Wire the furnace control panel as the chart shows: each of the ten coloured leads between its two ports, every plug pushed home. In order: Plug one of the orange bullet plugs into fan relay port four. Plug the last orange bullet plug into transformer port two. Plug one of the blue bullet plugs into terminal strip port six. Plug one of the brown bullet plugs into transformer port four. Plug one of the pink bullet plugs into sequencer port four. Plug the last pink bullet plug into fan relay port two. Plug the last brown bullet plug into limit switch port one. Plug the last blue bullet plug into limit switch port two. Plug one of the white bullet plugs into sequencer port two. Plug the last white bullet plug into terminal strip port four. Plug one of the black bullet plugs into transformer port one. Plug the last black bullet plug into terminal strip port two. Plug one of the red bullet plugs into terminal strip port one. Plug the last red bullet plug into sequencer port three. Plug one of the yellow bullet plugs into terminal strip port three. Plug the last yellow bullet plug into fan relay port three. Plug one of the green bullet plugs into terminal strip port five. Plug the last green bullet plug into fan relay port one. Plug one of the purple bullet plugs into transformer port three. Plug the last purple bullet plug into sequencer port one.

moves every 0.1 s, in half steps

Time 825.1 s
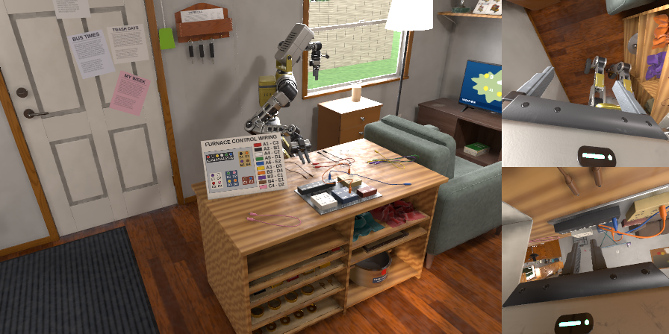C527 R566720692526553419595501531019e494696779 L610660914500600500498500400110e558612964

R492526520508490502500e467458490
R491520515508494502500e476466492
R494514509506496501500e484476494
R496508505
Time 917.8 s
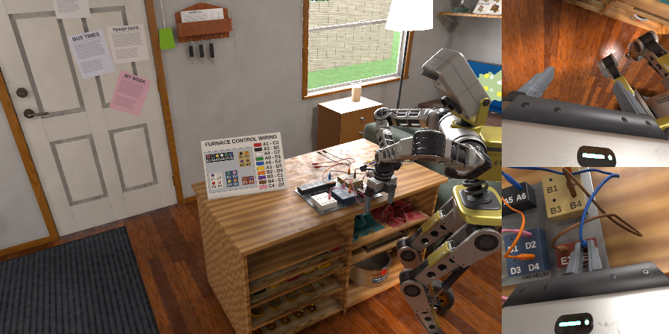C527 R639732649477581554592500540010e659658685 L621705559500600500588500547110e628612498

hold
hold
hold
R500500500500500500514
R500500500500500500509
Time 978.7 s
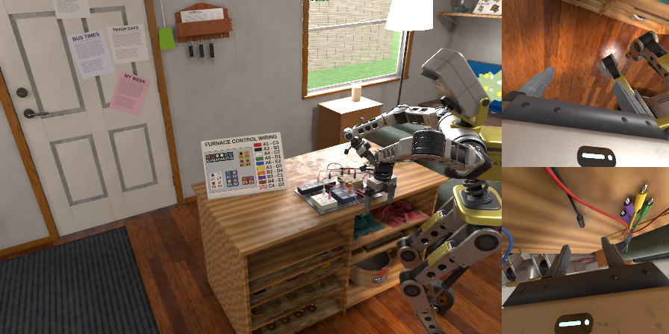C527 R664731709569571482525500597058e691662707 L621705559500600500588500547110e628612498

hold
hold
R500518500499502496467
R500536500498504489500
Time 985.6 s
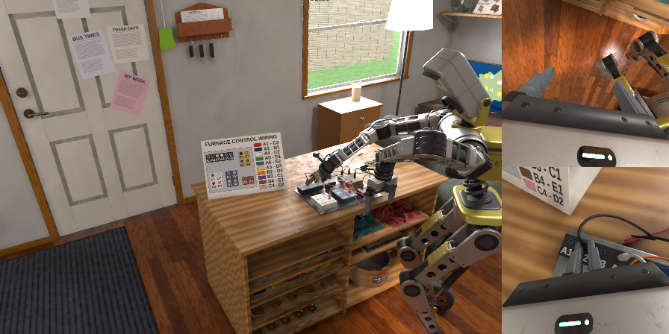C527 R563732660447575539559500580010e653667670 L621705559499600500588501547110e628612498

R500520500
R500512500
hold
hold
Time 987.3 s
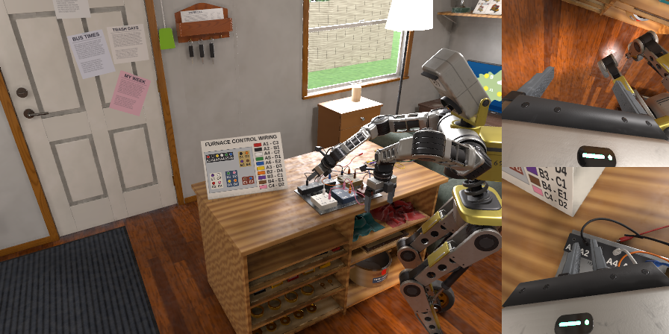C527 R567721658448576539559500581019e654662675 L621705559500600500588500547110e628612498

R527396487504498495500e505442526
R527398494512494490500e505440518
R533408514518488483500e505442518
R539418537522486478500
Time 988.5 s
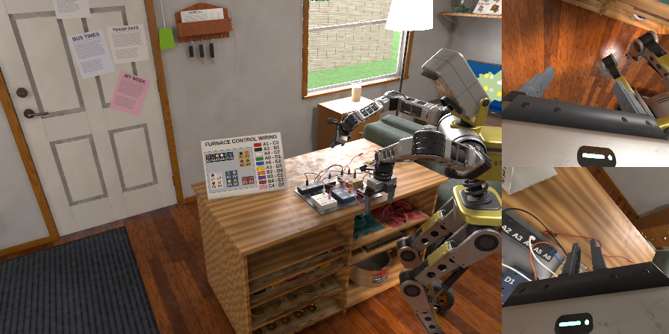C527 R599692689471578556520448583019e674640699 L620705559500600500588500547110e628612498

R565500580515486468500e551492531
R563502578514486467500e552492528
R562500576512486468500
R562500576511486466500
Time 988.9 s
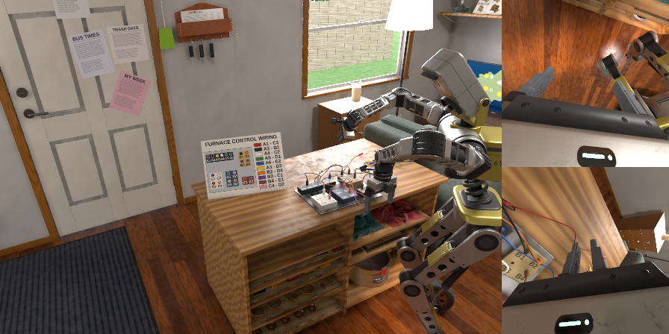C527 R613692706483577561497437578019e685638706 L620705559500600500588500547110e628612498

R562500576511486466500
R562500576508488466500
R562500576508488466500
R562500576507488464500e541498511
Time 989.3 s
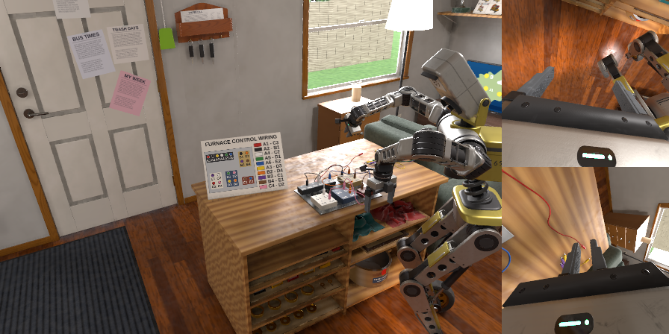C527 R626692723496575566473436572019e696639710 L620705559500600500588500547110e628612498

R561500575506488465500e540498510
R561498575505488463500e539498508
R561500575503488465500
R559500574503488465500
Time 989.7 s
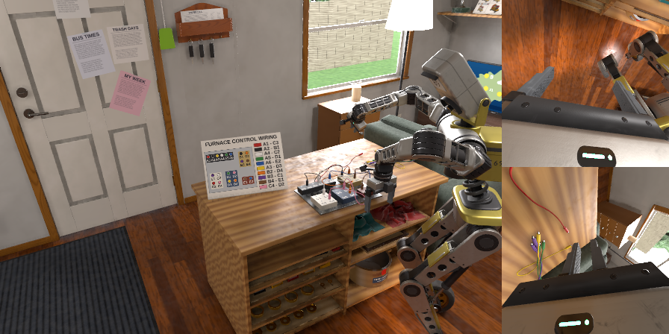C527 R640692740510572569451444566019e704639712 L620705559500600500588500547110e628612498

R560506573500490464500
R559514571499490462500
R552536564499490462500
R541560552497492463538
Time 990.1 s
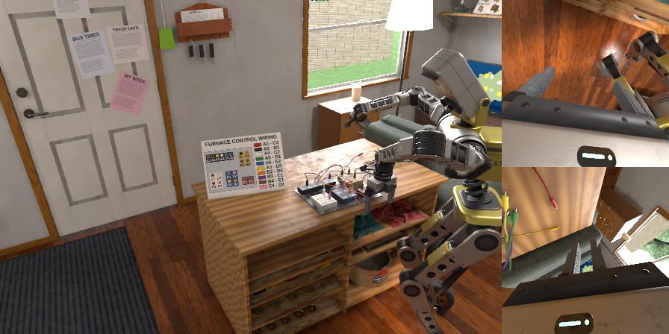C527 R652696755524568570432460562019e709641713 L621705559500600500588500547110e628612498

R529576536496492464500
R519586521495492463500
R510594512493492464500
R507594510491494465500
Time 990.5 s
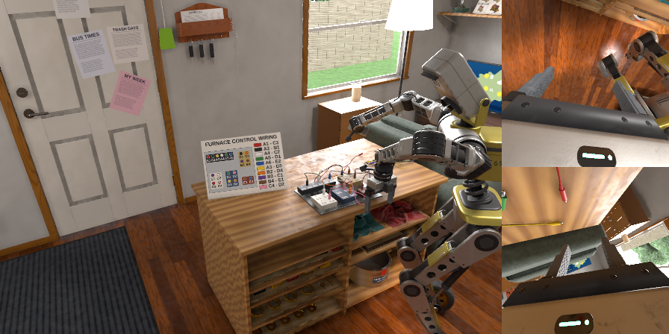C527 R656711761537562569422480559057e699647711 L621705559500600500588500547110e628612498

R506582506493496471500
R504568502494496480500
R501546502495496489500
R500528500
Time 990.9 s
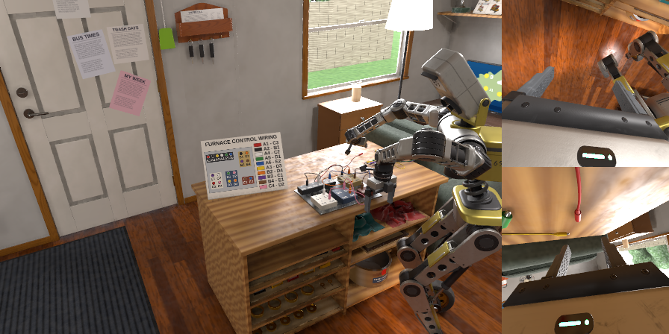C527 R658729762546558567418500557057e688655707 L620705559500600500588500547110e628612498

R499514498500500500500
R500508500
hold
hold
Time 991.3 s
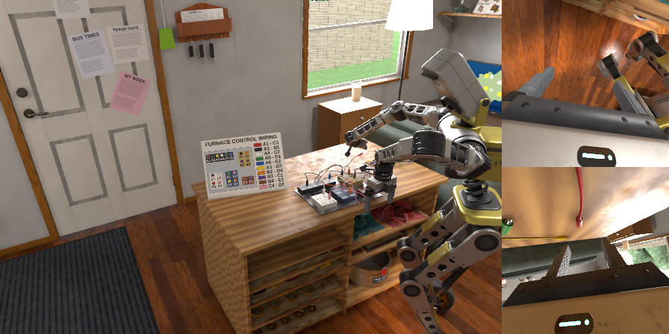C527 R658731762546557567418500557057e687657706 L620705559500600500588500547110e628612498

hold
R503518501500500500473
R507536503500502500500
R507542503
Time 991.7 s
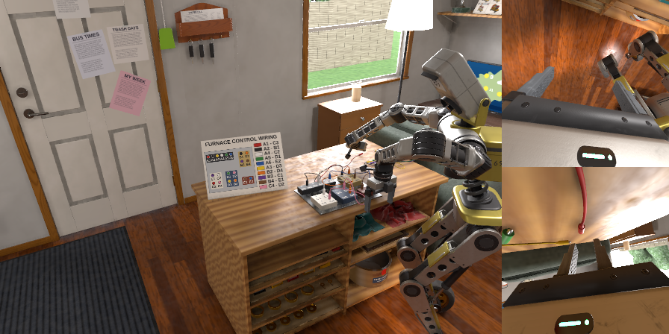C527 R658736762547557567418500558030e686659705 L620705559500600500588500547110e628612498

R506538501
R504530502
R501522502
R500512500
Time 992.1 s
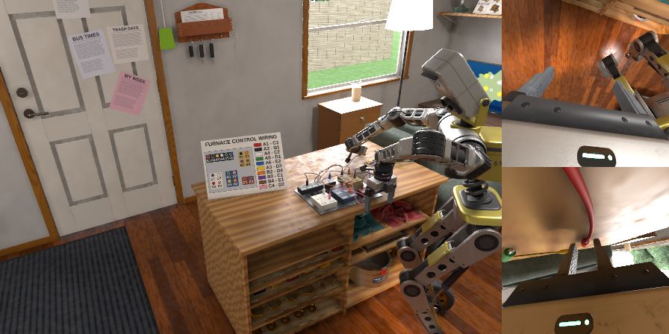C527 R659742763547557567418500558030e684664703 L620705559500600500588500547110e628612498

hold
R499502498
R500502500500500500469
R500500500
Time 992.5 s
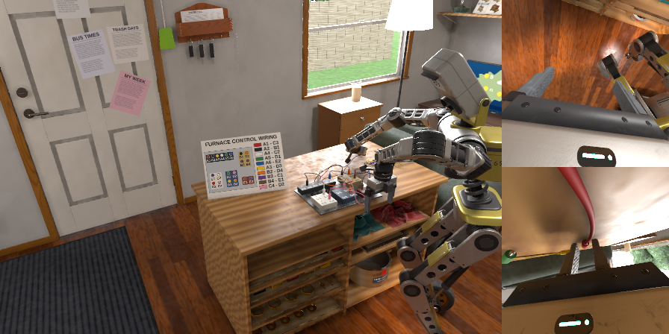C527 R659742763547557567418500558012e684665703 L621705559500600500588500547110e628612498

hold
hold
hold
hold
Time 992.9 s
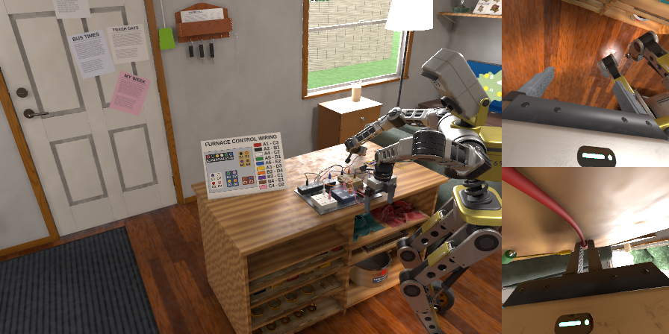C527 R659742763547557567418500558011e684664703 L620705559500600500588500547110e628612498

R499470498501502502500
R496436498502502506500
R492410496503504512500e538434528
R490400492504504517500
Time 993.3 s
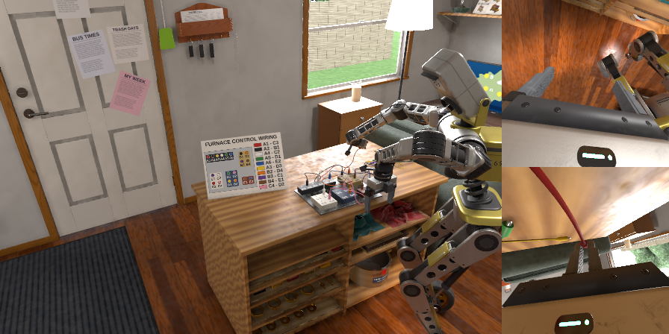C527 R658728762544559567419493559011e689656707 L621705559500600500588500547110e628612498

R486394490503506519500
R486394490503506519500
R485394488505504518500
R485396488505502518500
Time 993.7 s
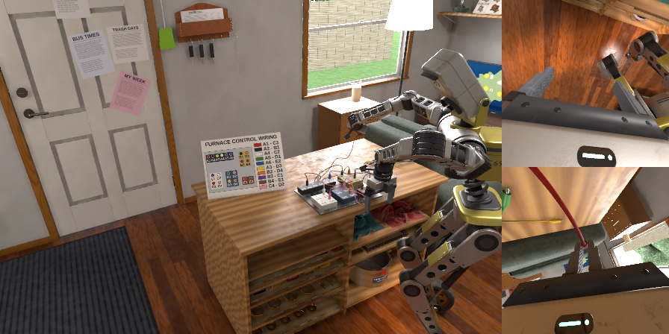C527 R655705759537564568423480561011e700645711 L620705559500600500588500547110e628612498

R485394491503502519500e537464505
R486394490502502521500e535466503
R487394492502502521500
R488394493502500521500
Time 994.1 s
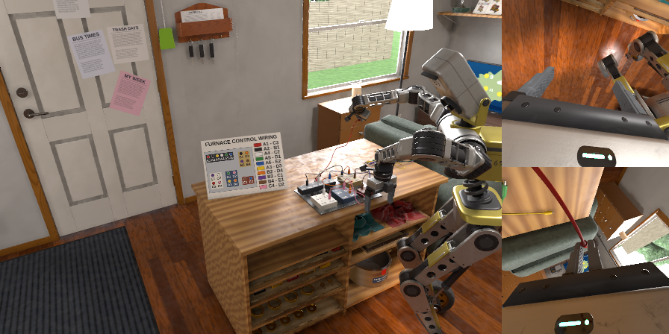C527 R652681757527568568428467561011e708639712 L620705559500600500588500547110e628612498

R490394492500500519500
R491394494500500519500
R492394496500500519500
R495394496500498519500e507470496
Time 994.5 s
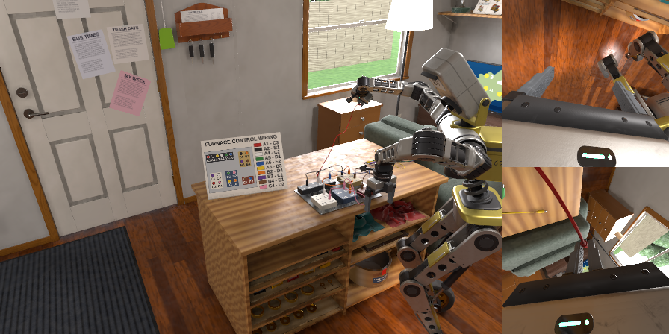C527 R650658756516571568433457561011e711634712 L620705559500600500588500547110e628612498

R495392496499498520500
R496392498498498518500
R497394499497496517500
R496394498497496517500
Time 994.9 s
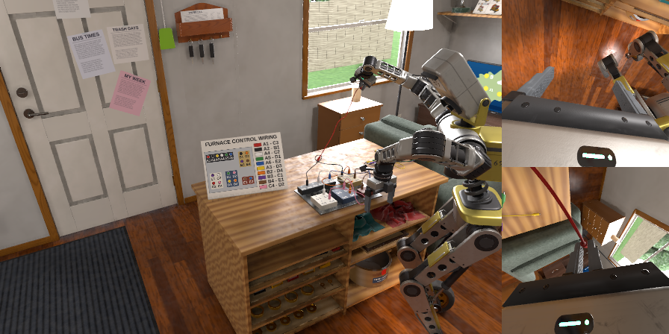C527 R649635755505575566438450561011e711628711 L620705559500600500588500547110e628612498

R491394494495496518500
R483402489495496518500
R487440492498498511500e486466486
hold
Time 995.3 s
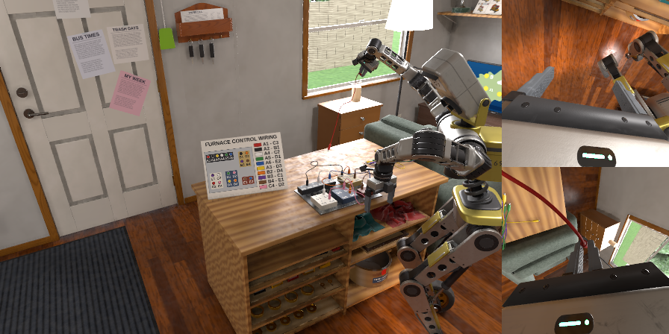C527 R647619753496577564442446561011e707619707 L620705559500600500588500547110e628612498

hold
hold
hold
hold
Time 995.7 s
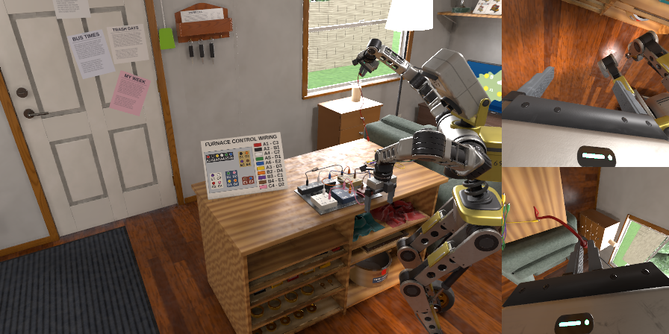C527 R647619754496576564442446561011e707619707 L620705559500600500588500547110e628612498

R500500500
hold
hold
hold
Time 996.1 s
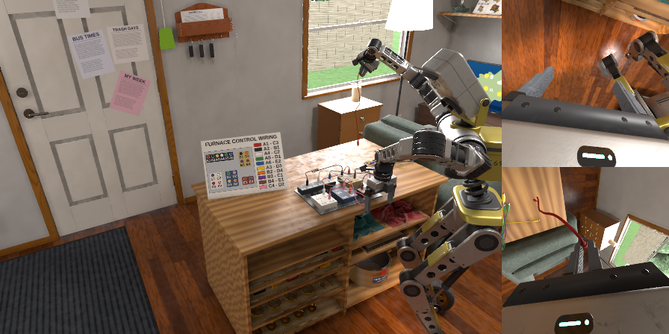C527 R647619754496577564442446561011e707619707 L620705559500600500588500547110e628612498

hold
hold
hold
hold
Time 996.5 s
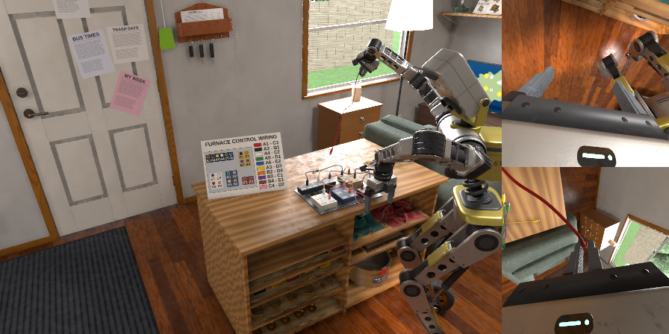C527 R647619754496577564442446561011e707619707 L620705559500600500588500547110e628612498

hold
hold
hold
hold
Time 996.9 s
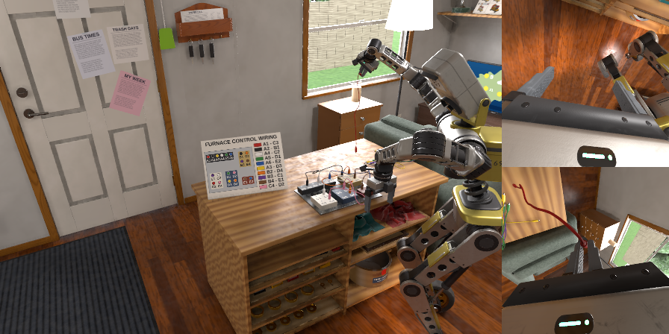C527 R647619754496577564442446561011e707619707 L620705559500600500588500547110e628612498

hold
hold
hold
hold
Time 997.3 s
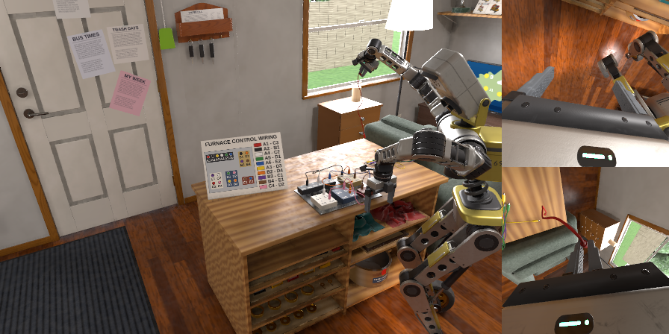C527 R647619754496577564442446561011e707619707 L620705559500600500588500547110e628612498

hold
hold
hold
hold
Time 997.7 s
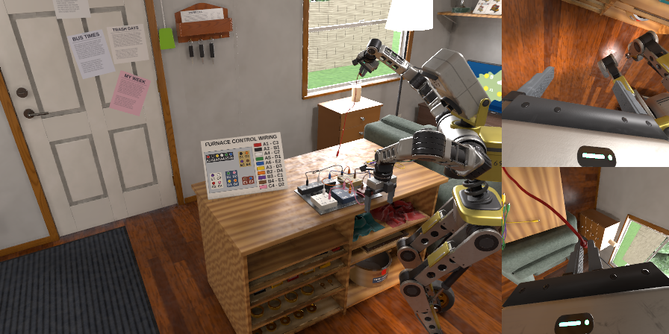C527 R647619754496577564442446561011e707619707 L620705559500600500588500547110e628612498

hold
hold
hold
hold
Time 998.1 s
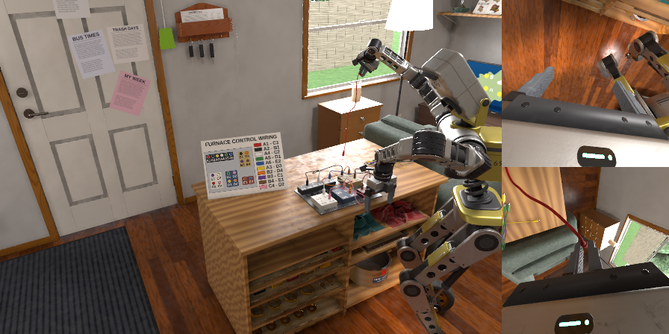C527 R647619754496577564442446561011e707619707 L620705559500600500588500547110e628612498

hold
hold
hold
hold
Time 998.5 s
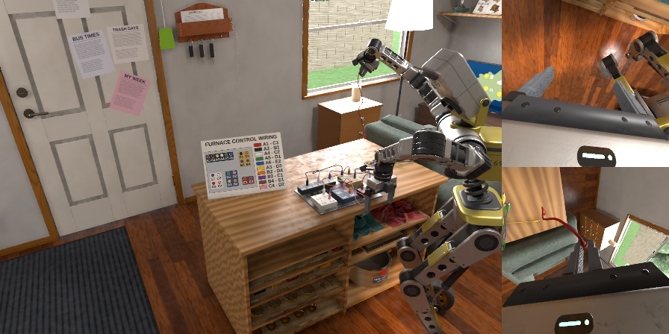C527 R647619754496577564442446561011e707619707 L620705559500600500588500547110e628612498

hold
hold
hold
hold
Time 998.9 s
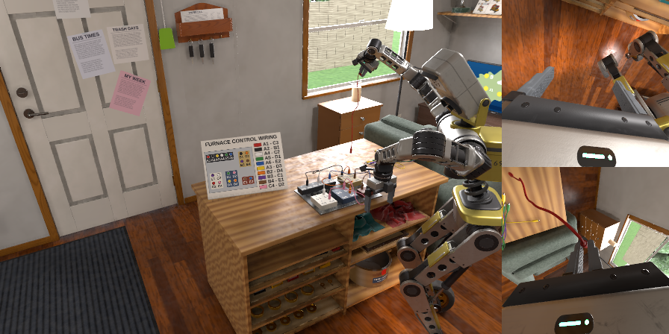C527 R647619754496577564442446561011e707619707 L620705559500600500588500547110e628612498

hold
hold
hold
hold
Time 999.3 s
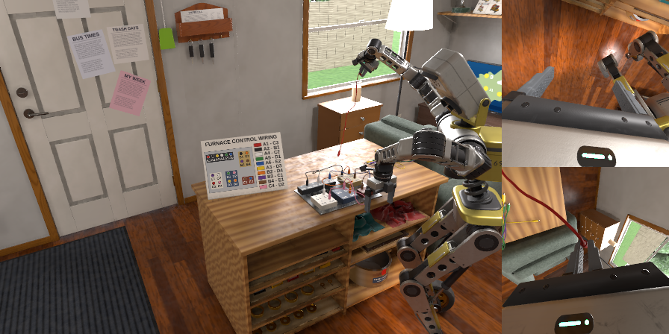C527 R647619754496577564442446561011e707619707 L620705559500600500588500547110e628612498

hold
hold
hold
hold
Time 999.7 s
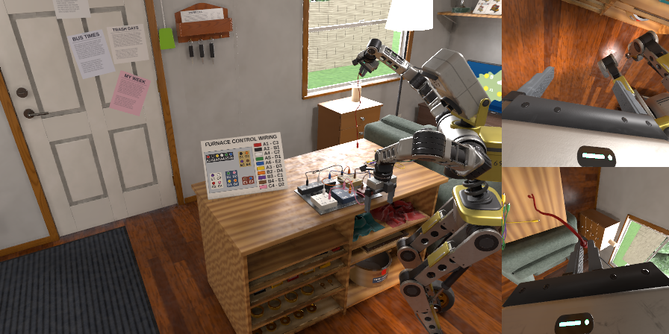C527 R647619754496577564442446561011e707619707 L620705559500600500588500547110e628612498

hold
hold
hold
hold
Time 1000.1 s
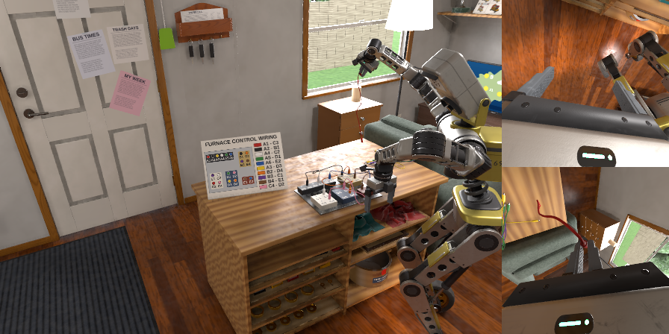C527 R647619754496577564442446561011e707619707 L620705559500600500588500547110e628612498

hold
hold
hold
hold
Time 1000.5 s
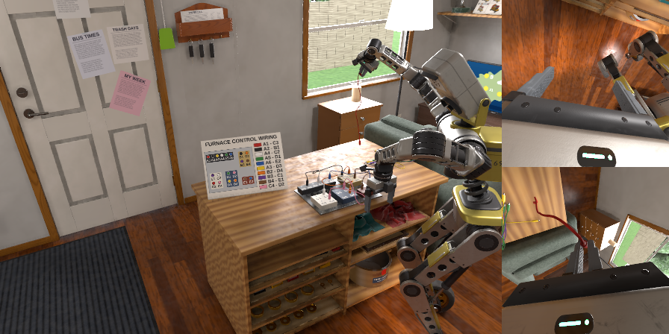C527 R647619754496577564442446561011e707619707 L620705559500600500588500547110e628612498

hold
hold
hold
hold
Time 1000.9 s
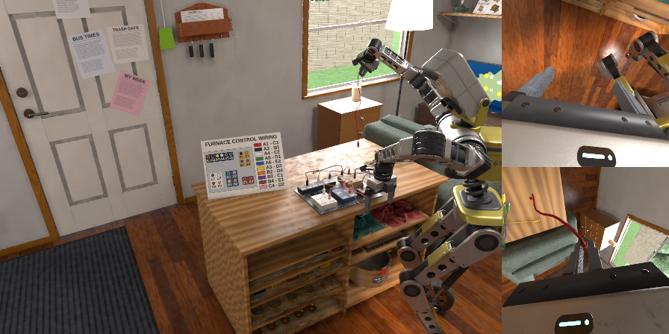C527 R647619754496577564442446561011e707619707 L620705559500600500588500547110e628612498

hold
hold
hold
hold
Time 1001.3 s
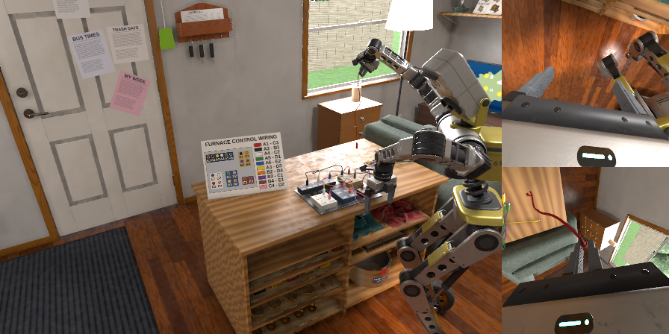C527 R647619754496577564442446561011e707619707 L620705559500600500588500547110e628612498

hold
hold
hold
hold
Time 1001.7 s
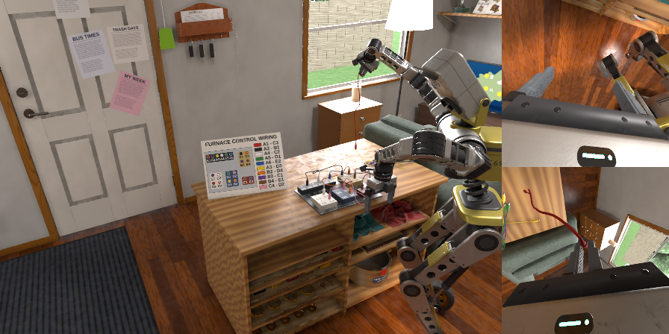C527 R647619754496577564442446561011e707619707 L620705559500600500588500547110e628612498

hold
hold
hold
hold
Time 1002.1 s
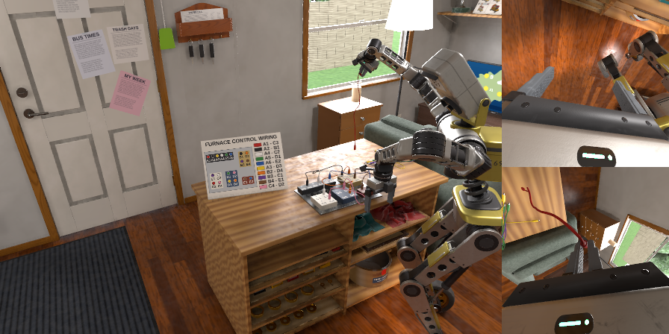C527 R647619754496577564442446561011e707619707 L620705559500600500588500547110e628612498

hold
hold
hold
hold
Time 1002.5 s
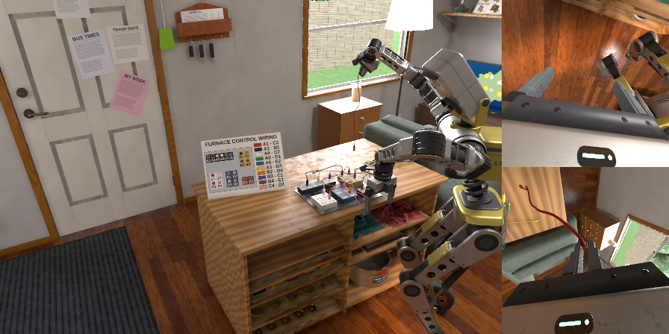C527 R647619754496577564442446561011e707619707 L620705559500600500588500547110e628612498

hold
hold
hold
hold
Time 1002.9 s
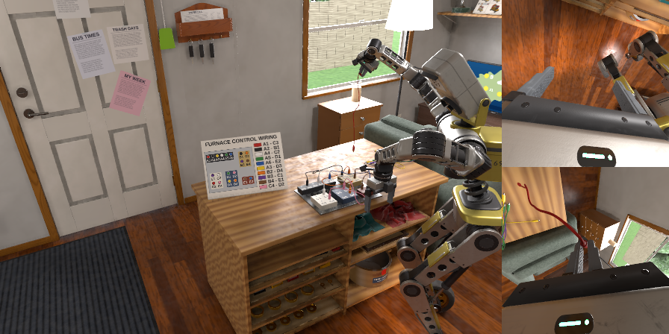C527 R647619754496577564442446561011e707619707 L620705559500600500588500547110e628612498

hold
hold
hold
hold
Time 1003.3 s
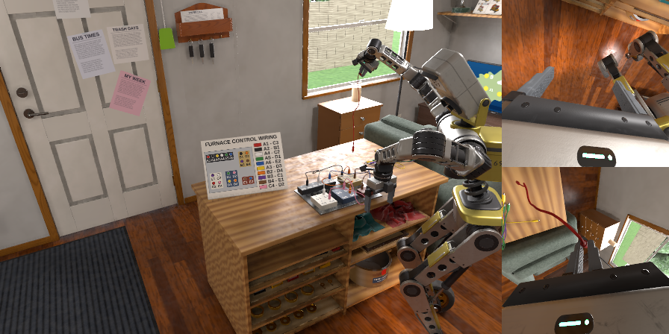C527 R647619754496577564442446561011e707619707 L620705559500600500588500547110e628612498

hold
hold
hold
hold
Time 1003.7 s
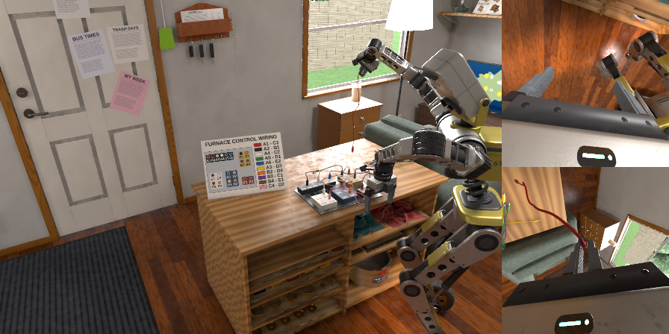C527 R647619754496577564442446561011e707619707 L620705559500600500588500547110e628612498

hold
hold
hold
hold
